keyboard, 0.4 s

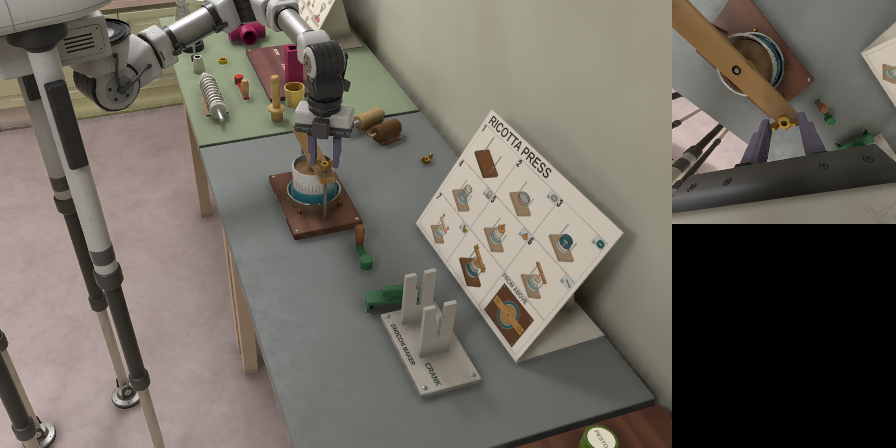R -19 811 1205, 0 100 0, 98 0 -21, 36. Base. Camera 989, 0 63 78, 100 0 0

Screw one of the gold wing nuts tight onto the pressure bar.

> a1 f7 x8
